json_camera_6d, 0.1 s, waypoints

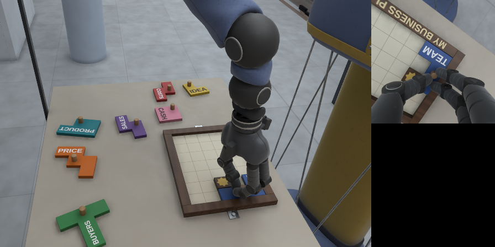R 127 144 779, 3 79 61, 67 43 -61, 0, tips 0 -13 176, 15 14 178, -15 4 175. Camera 620, 6 -79 -61
{"arm": {"position": [0.127, 0.144, 0.779], "rotation": [0.745, -0.425, 0.513, 0.666, 0.435, -0.606], "gripper": 0.000, "thumb": [0.000, -0.013, 0.176], "index": [0.015, 0.014, 0.178], "middle": [-0.015, 0.004, 0.175]}}

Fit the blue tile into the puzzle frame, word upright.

{"arm": {"position": [0.127, 0.145, 0.779], "rotation": [0.724, -0.441, 0.531, 0.689, 0.422, -0.589], "gripper": 0.005, "thumb": [0.000, -0.016, 0.176], "index": [0.015, 0.018, 0.179], "middle": [-0.015, 0.008, 0.175]}}
